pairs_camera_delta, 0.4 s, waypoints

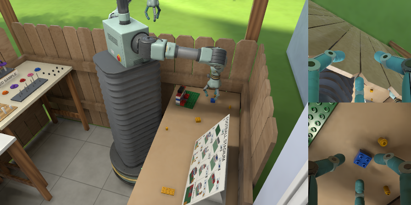R 422 -51 1531, 5 77 63, 97 10 -20, 59, tips 0 -38 146, 32 19 147, -32 19 147. L -5 -644 1620, 4 77 64, 74 -45 49, 60, tips 0 38 146, 33 -19 147, -33 -19 147. Base. Camera 1014, -5 -77 -64

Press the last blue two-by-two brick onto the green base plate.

R: position x=-2 y=+21 z=+18 rotation rx=+0.4 ry=-0.3 rz=-0.5 grip=-25 thumb thumb_x=+0 thumb_y=+6 thumb_z=+0 index index_x=-8 index_y=-5 index_z=-1 middle middle_x=+7 middle_y=-5 middle_z=-1 | L: position x=+0 y=+0 z=+0 grip=+1 thumb thumb_x=+0 thumb_y=-1 thumb_z=+0 index index_x=+0 index_y=+0 index_z=-1 middle middle_x=+0 middle_y=+0 middle_z=+0 | base forward=+0 left=+0 turn_left=+0.0
